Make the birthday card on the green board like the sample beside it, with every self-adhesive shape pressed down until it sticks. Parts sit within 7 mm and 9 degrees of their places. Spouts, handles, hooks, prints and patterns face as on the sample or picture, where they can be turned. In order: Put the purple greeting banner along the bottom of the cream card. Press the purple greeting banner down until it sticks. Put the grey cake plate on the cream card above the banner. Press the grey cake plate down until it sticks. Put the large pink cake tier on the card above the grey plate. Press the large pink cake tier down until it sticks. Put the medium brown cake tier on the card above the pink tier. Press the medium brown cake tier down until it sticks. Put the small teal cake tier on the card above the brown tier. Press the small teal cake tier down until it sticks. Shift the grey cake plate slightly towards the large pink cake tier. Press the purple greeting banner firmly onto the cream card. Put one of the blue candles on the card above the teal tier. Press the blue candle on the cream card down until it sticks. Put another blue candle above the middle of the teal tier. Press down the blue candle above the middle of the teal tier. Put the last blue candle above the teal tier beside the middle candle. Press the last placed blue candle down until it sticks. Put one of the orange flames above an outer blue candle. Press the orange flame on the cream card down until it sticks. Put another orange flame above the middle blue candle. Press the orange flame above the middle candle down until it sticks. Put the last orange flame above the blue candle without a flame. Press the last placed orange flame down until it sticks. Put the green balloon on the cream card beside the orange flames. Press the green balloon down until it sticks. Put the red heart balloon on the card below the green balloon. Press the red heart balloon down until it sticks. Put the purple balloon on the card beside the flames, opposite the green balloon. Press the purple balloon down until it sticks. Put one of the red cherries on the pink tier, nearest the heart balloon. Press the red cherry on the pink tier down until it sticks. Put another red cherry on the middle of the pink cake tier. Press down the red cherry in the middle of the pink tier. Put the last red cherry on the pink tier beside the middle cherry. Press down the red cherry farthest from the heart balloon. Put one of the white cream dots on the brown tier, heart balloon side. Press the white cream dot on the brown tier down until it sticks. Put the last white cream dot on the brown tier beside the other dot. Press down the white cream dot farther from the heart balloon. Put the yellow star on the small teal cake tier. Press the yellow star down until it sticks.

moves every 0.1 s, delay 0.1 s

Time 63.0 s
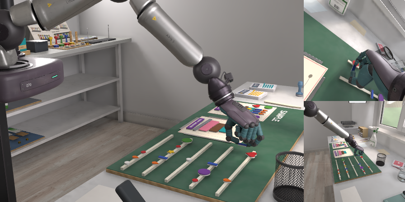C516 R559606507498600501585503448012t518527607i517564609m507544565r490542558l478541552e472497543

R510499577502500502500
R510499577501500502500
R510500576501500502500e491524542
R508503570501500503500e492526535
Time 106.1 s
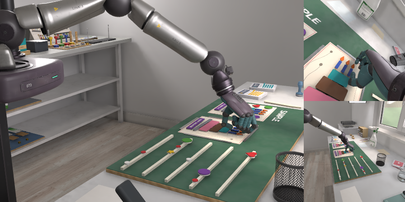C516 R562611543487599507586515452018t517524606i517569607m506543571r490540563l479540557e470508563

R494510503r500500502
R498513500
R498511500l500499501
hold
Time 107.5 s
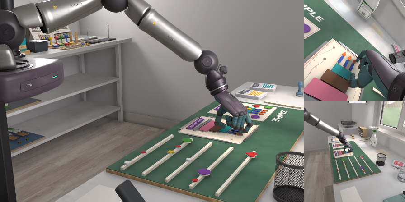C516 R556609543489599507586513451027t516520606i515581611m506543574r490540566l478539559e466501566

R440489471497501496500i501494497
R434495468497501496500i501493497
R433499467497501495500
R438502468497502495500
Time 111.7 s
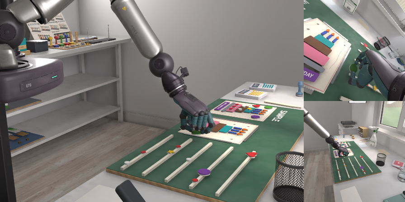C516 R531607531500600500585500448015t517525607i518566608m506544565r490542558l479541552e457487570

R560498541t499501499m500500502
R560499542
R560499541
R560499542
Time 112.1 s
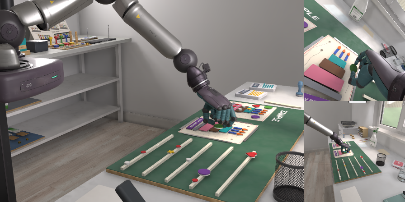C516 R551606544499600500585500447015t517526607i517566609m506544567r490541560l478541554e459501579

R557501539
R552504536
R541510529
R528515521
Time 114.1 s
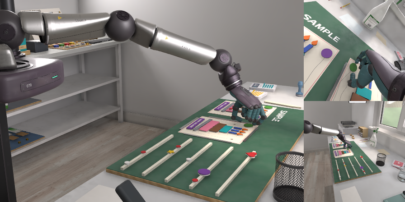C516 R575611563492600505585509448022t516521607i517572608m506544568r490541560l478541554e470527568

R493510502501500502500m500500503l500500502
R497513500i500499500m500500502r500500502
R498511499r500500502
Rl500500501
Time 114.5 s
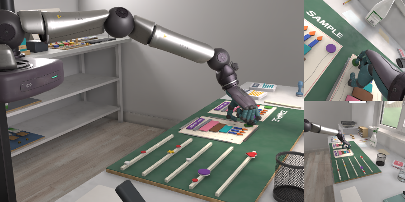C516 R571612565489599507585513448020t517522607i517571607m506543573r490541563l478541557e469525569

Rr500499501
Ri499502503r500499501
Ri499503504l501499501
R496508501i499504505r500500501l501498502
R496506501t500499500i499506505
R496497500
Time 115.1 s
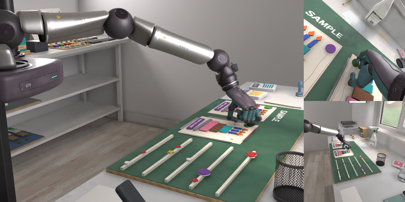C516 R572612565490599507585512448019t517522607i517569605m506543574r490540565l478540559e469526569

R496487497501499502500i499507505
R496482482500494501500i499507505e497477501
R495479464500487499500
R493482445500482497500i500499499
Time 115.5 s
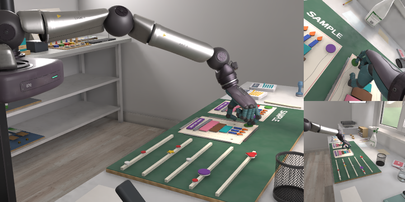C516 R571610564489599507585513450023t517521607i516575610m506543574r490540566l479539560e469523570

R491488434500480496500i500496497
R490495428499479496500
R490498425499479496500
R490499425499478496500i500499499
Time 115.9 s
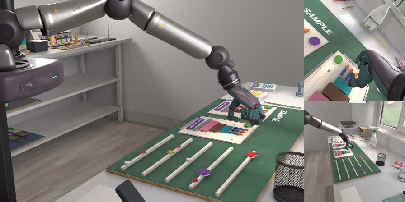C516 R569606546491599505594510467022t517521607i516573609m506543574r490540566l479539560e470509562

R491499425499478496500
R491498425499478496500
R491499426499478495500
R492500432499478495500
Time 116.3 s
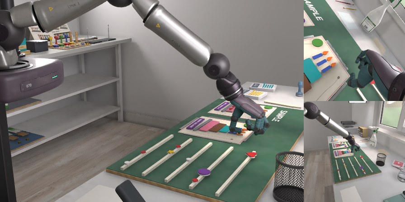C516 R567607523494600502599507490022t517521607i517573608m506543574r490540566l479539560e474499536

R493504440499479495500
R495509456500480496500
R496513471500483497500
R497513485500488497500
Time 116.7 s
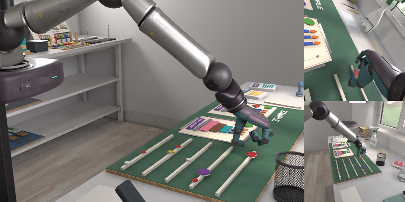C516 R565608503498600500599502513022t517521607i517573608m506543574r490540566l479539560e471500508

R498509493
hold
R499502499
hold
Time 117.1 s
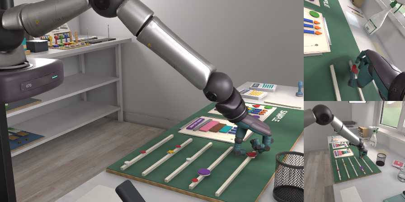C516 R565611499501600500597499523022t517521607i517573608m506543574r490540566l479539560e470504499

hold
hold
R500499500t501505500i501495500
hold
Rt500504500i500495500
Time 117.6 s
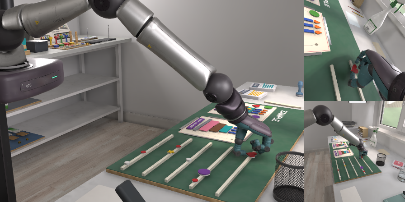C516 R565612499501600500597499523021t517522607i517572608m506543574r490540566l479539560e470505499

Rt500502500i500495500
Rt499497500i500495500
Ri501495500
Rt500499500i500499500
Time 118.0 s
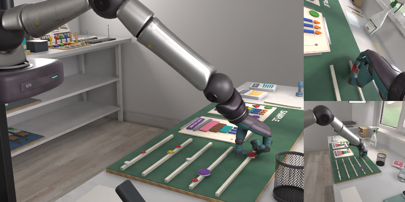C516 R565611499501600500597499523016t517523607i518564608m506543574r490540566l479539560e470505499

R499500500t500503499i500498499m500500499r500500499l500500499
Rt500505498i500497498m500500497r500500497l501500497
R499498500
R499493502t501504499i501496498m500500497r500500497e501495507
R499486506m500500497r500500497l501500497e501489511
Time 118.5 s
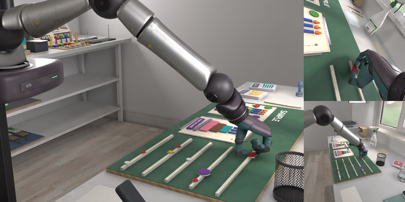C516 R565612499501600500597499523013t517526606i518564608m506543571r490540564l479539558e470505499

R500484521t500503499m500500497e502485518
R500485538m500500497r500500497
R501490556t499502499m500500497r500501497l500501498
R501494567t499500499i500497499m500501498r500501498l500501499
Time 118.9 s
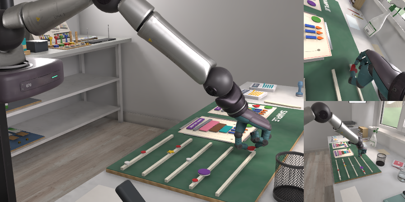C516 R565608504501600500597499523012t518527607i518564608m507543568r490540561l479539555e470501504

R501497574m500501500
R501498577r499501501l500501501
R501498577t500501499
R502498577
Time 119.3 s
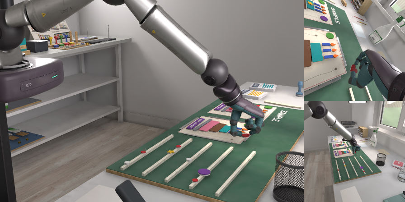C516 R566607529501600500597499523013t517526607i518564608m506544567r490541559l479540554e473497522

R501498577
R501499576
R501502571
R501506562
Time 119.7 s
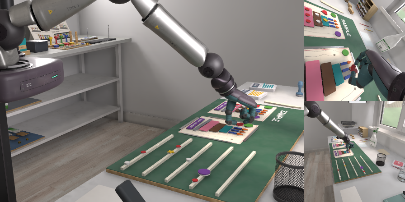C516 R567606550500600500597500523013t517526606i518564608m506544567r490542560l479541555e473497537

R500513545
R500517529
R499516514
R499512506
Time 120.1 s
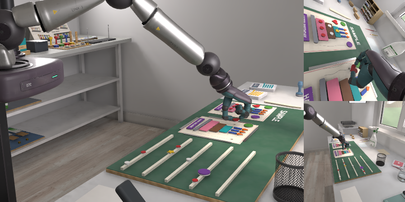C516 R567611567500600500597500523013t517526606i518564608m506544567r490542560l479541555e473504551

R499506502
hold
hold
hold
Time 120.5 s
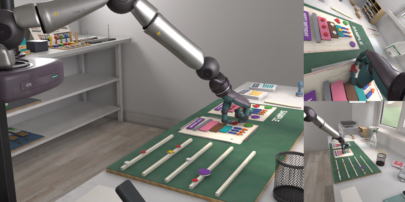C516 R567613568501600500597499523013t517526607i518564608m506544567r490542560l479541555e473505552

Ri500499500
R499498500500500501500t500501500i500499500
R500495500499500504500t500498500i500502500
R498493499498500508500t500495500i500504500
R487492497497500511500
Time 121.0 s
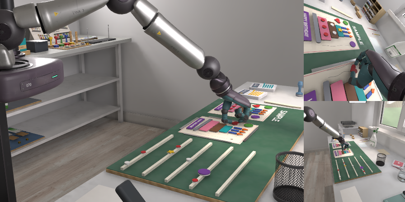C516 R568612568499600500597501523014t517525607i518565608m506544567r490542560l479541555e473505552

R476493494497500512500t499499500i499505500m500500502r500500502l500500501
R476498494498500509500m500499505l500500502
R484503495t500502500m500499505
R492510498m500499505r500500502l500500502
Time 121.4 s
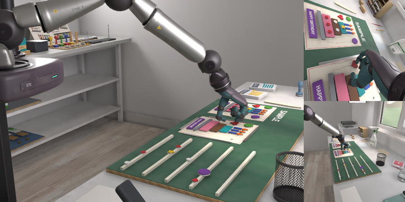C516 R561611567487599497596514523019t516523607i517570608m506543571r490542562l478541556e471503555

R497513499m500500503r500500502
R497512499r500500502
Rr500500502l500499501
Ri499502503
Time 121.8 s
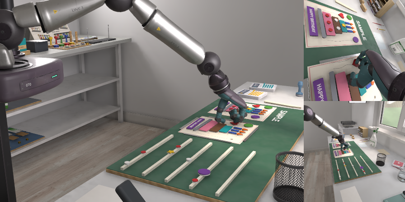C516 R561612567488599497597513523017t517524607i517568605m506543574r490541564l478541558e472504555

Ri499503504r500499501
Rr500499501l501500501
Ri499504505l501500501
R495507499t499496500i498509506
R495497499i498511506l500499501e498499505
R494488496499501503500i498512506e495491505
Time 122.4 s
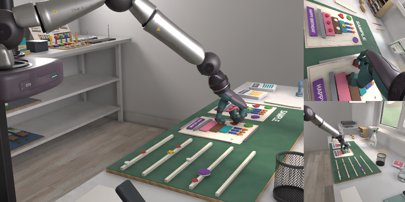C516 R562612567488599497597512523019t517522607i517568606m506543574r490540566l479540559e472504554

R490482482499504502500i498512505e493481502
R487480466499509500500i498509503e492472494
R481483448499512498500i499501499l501500500e492467485
R477488438500514497500i501495497e494469477
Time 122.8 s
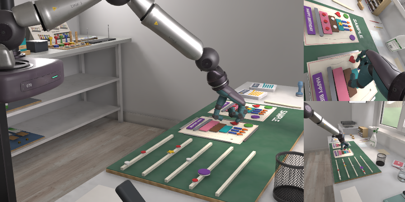C516 R559608561487599497597514518027t516520607i515581611m506543574r490540566l478539560e470499555

R475494432500515497500i501494497e495472471
R475497430500515497500
R475499430499515497500
R474499430499515498500
